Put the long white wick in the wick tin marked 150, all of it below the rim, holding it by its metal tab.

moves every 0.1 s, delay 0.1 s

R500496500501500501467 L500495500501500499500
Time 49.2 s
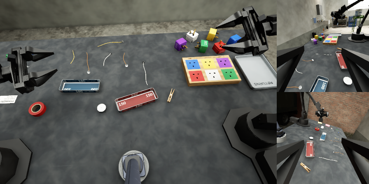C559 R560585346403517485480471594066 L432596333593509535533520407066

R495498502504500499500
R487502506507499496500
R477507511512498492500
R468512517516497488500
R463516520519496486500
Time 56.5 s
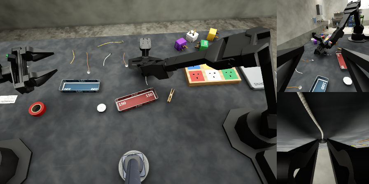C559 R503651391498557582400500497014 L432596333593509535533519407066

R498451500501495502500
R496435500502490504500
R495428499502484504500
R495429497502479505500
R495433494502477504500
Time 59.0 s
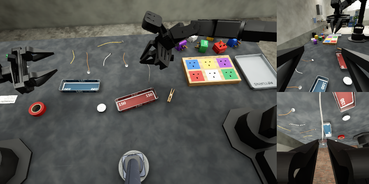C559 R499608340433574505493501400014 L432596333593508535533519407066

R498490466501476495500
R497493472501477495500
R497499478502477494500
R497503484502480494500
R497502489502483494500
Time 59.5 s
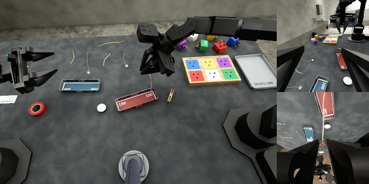C559 R500609330441580487524501403014 L432596333593508535533519407066

R497500494501489496500
hold
hold
hold
hold
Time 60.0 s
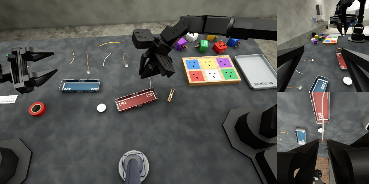C559 R500610328447582482533500405014 L432596333593508535533519407066

hold
hold
hold
hold
hold
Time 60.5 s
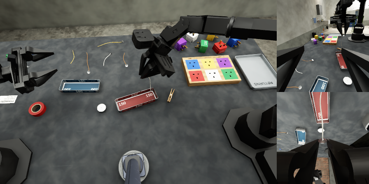C559 R500610328447582482533500405014 L432596333593508535533519407066

hold
R499502500
R500510500501499501500
R501523499
R499533499501500500500
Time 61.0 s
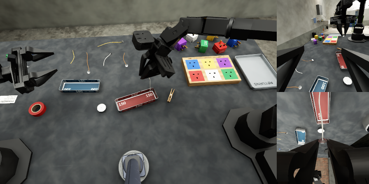C559 R500614328447583482534501406014 L432596333593508535533519407066

R491536497501500499500
R482534495
R473530492501500499500
R468527491
R464525491
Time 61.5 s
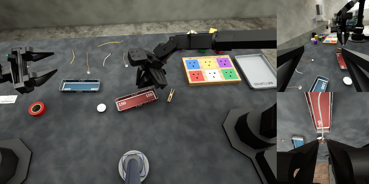C559 R495627327449584482534500406014 L432596333593508535533519407066

R465525493501500501500
R470522494
R477517496
R484508498
R489501499
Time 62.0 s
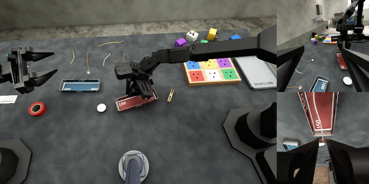C559 R486637324450585482534500406014 L432596333593508535533519407066

hold
hold
hold
hold
hold
